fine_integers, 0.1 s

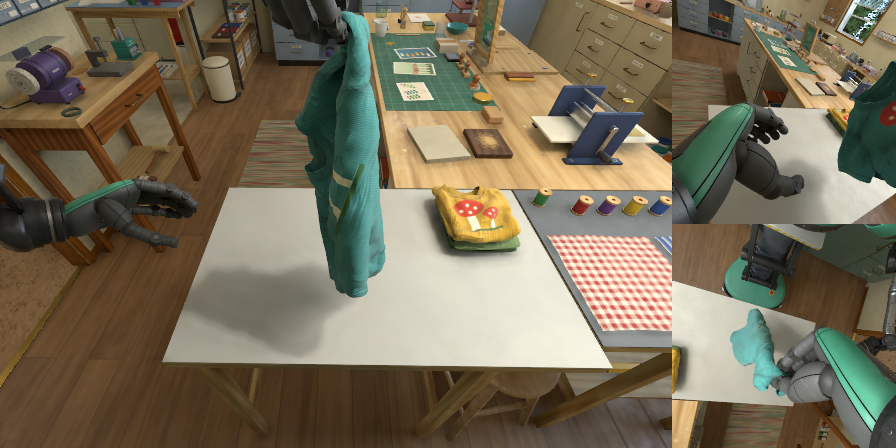R 426 0 1370, 58 -20 -79, -72 33 -61, 0, tips 15 40 125, 21 53 126, 5 49 127, -13 47 122, -28 48 109. L 421 243 1105, -5 -86 -51, -100 8 -3, 59, tips 15 -10 124, 21 -84 126, 4 -84 125, -13 -85 121, -28 -87 109. Base. Head 0 46. Camera 87 0 1453, 69 0 -73, 0 -100 0
42580,-17,136961,-14551,22145,-7225,0,1514,3986,12468,2130,5265,12603,450,4936,12669,-1283,4689,12190,-2800,4849,10935,42067,24345,110493,15104,-16677,8901,5944,1499,-952,12419,2091,-8375,12558,387,-8416,12520,-1264,-8481,12126,-2754,-8690,10902,0,0,0,-14,8008

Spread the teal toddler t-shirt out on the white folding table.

42590,-558,137793,-15220,20955,-7651,0,2125,8306,9849,1883,2792,11306,510,3416,11784,-1282,4715,12187,-2790,4920,10933,41904,23694,109674,14858,-15853,9426,5916,1505,-955,12420,2087,-8349,12558,391,-8435,12523,-1258,-8441,12122,-2790,-8622,10874,3,0,1,-6,8008
